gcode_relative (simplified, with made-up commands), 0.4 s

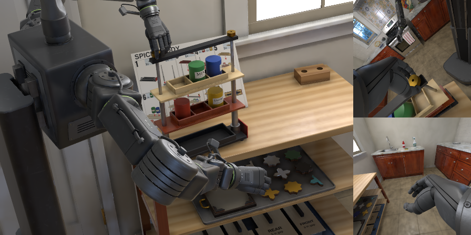R 371 -330 302, 46 54 -71, 77 -64 0, 24, tips 13 21 104, 18 58 106, 3 58 105, -11 58 103, -23 60 91. L 441 251 422, 0 0 -100, 15 99 0, 25, tips 13 -20 104, 18 -59 106, 3 -57 105, -11 -51 102, -23 -52 92. Base. Camera -359 -1280 1234, 41 74 -52, 84 -53 -9

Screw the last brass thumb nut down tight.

T2 G91 G1 X-0.1 Y-0.1 Z-0.4 A0.3 B0.0 C40.2 S37.0
T2 M100 (thumb) -0.4 5.6 0.0
T2 M100 (index) -0.4 -6.9 -0.4
T2 M100 (middle) -0.1 -7.7 -0.3
T2 M100 (ring) 0.0 -10.6 0.0
T2 M100 (little) 0.1 -9.9 0.0
